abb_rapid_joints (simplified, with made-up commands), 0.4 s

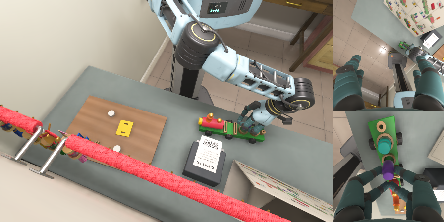R joints 87 -2 -105 62 96 -91 98, 466 3 862, -15 -23 -96, 83 -56 0, 21, tips 18 -19 130, 19 18 131, -19 7 127, -19 -5 127. L joints 140 12 -139 41 -35 108 -73, 539 207 1262, 0 0 -100, 0 -100 0, 112, tips 19 66 131, 19 -66 131, -19 -66 131, -19 66 131. Torso joints 684. Base. Camera 694 -369 1463, -49 14 -86, 23 97 3
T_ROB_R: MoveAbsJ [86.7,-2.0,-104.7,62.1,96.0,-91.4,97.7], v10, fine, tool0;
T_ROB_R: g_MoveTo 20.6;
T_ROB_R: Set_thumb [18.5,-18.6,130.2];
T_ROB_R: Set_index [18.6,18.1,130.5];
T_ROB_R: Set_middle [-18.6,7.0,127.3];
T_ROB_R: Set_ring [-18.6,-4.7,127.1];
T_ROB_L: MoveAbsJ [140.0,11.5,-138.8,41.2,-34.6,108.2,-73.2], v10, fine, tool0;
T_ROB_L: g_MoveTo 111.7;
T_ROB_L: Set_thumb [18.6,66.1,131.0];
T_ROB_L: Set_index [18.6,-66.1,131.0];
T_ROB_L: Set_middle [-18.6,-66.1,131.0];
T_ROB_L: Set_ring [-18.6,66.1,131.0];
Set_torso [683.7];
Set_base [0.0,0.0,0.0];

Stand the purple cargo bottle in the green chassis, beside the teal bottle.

T_ROB_R: MoveAbsJ [86.6,-1.5,-104.7,62.7,95.8,-91.1,97.8], v10, fine, tool0;
T_ROB_R: g_MoveTo 6.0;
T_ROB_R: Set_thumb [18.4,-8.1,126.5];
T_ROB_R: Set_index [18.6,0.7,123.9];
T_ROB_R: Set_middle [-18.6,-0.8,123.7];
T_ROB_R: Set_ring [-18.6,2.9,123.5];
Set_base [-0.1,0.1,0.0];
